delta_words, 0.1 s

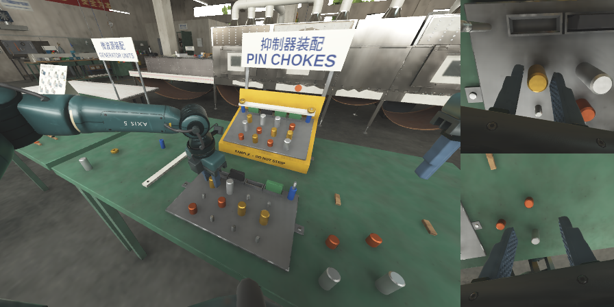R 360 172 187, 0 100 0, 92 0 -39, 50. L -56 339 349, 11 99 13, 76 0 -65, 32. Base. Head 6 34. Camera 1225, 0 57 82, 100 0 0

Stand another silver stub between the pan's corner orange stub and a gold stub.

L up 14 tipaway 0 B500500500 E500500
